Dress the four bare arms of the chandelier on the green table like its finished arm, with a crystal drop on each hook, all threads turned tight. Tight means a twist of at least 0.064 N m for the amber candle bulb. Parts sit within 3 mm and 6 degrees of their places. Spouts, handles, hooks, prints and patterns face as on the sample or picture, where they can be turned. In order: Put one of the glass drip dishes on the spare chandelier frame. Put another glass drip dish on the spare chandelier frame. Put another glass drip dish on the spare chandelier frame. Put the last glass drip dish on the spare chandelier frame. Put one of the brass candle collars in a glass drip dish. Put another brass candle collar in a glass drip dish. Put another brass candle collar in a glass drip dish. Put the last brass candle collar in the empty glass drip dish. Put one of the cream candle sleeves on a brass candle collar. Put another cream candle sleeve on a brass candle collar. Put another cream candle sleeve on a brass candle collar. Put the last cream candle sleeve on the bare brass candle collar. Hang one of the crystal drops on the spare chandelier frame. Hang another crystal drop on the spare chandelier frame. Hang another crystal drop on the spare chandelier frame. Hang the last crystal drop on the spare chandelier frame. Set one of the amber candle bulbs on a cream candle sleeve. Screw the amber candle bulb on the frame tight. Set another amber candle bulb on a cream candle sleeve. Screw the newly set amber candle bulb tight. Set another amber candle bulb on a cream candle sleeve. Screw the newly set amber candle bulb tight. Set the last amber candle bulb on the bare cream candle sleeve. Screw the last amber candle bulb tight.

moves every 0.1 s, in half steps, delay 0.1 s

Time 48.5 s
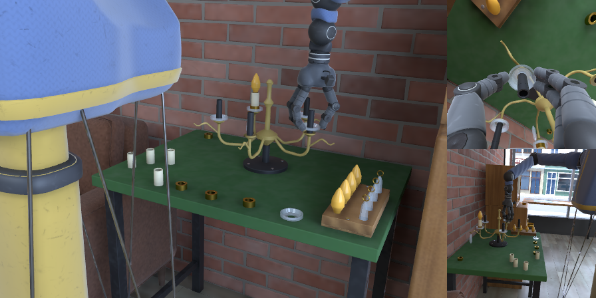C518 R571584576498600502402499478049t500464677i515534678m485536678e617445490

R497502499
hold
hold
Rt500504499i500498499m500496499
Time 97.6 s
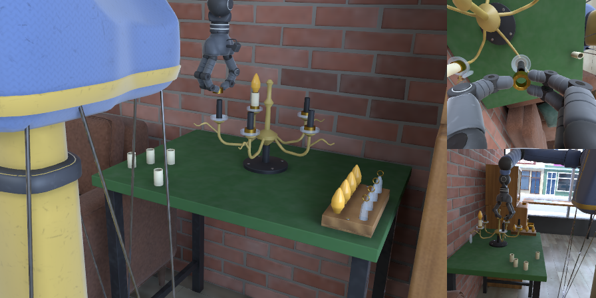C518 R501567608500600500426500432024t500474659i515520660m485521661e582442549

hold
hold
hold
R503504494
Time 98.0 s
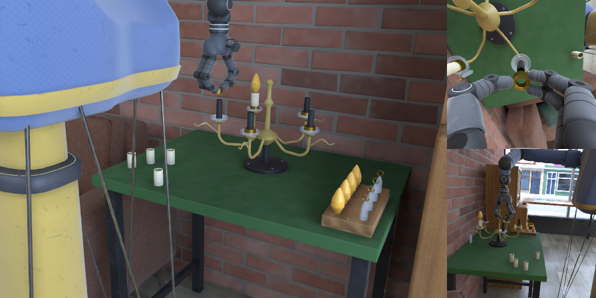C518 R500567609500600500426500432024t500474659i515520660m485521661e581443549

R507510492502500503500
R508518491
R507520492504500502500
R502520495
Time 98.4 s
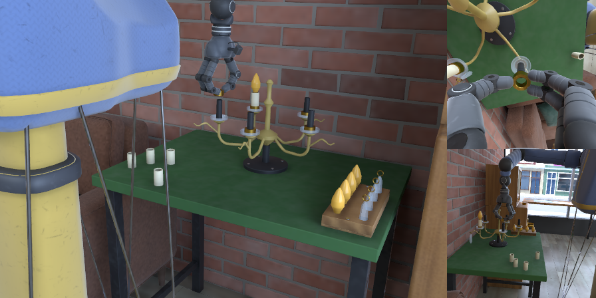C518 R502569607498600501426499432024t500474659i515520660m485521661e584445547

R497518499
R496524500
R496530500
R497540499
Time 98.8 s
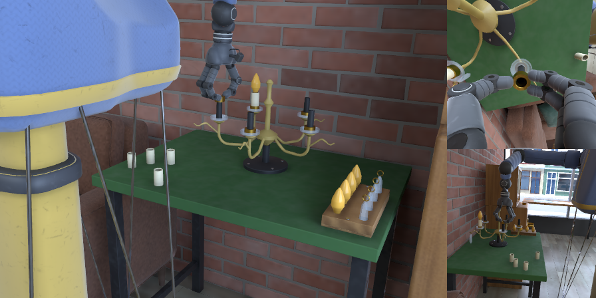C518 R502574607498600502426500432024t500474659i515520660m485521661e585448546

R497546499i500495497e501534502
R499544498e498528504
R499536498
R497520499t500504499i500496498
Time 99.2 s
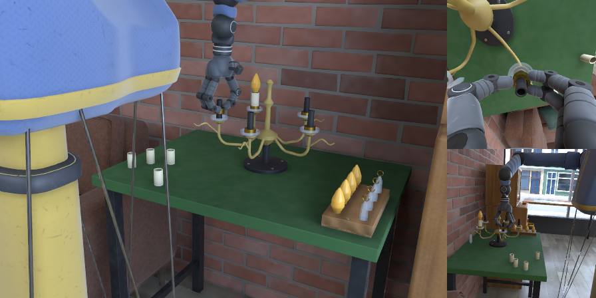C518 R502584607497600502427499432024t500474659i515520660m485521661e584455548

R496512498
R497504499
Rt500503499i500497498m500496498
hold
